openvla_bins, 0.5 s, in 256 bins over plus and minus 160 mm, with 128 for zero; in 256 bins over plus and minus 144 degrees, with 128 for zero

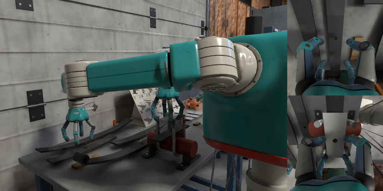R 87 81 797, 4 99 17, 11 16 -98, 62, tips 0 -38 123, 38 0 123, 0 38 123, -38 0 123. L -256 169 872, 3 98 18, 99 -5 10, 76, tips 0 44 123, 45 0 123, 0 -45 123, -45 0 123. Base. Camera 381, -3 -98 -17

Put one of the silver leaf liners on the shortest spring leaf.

128 131 128 128 128 128 95 128 128 129 128 127 128 128 128 128 127 127 128 128 128 128 128 128 128 154 128 128 128 128 128 128 128 128 128 128 128 128 128 128 128
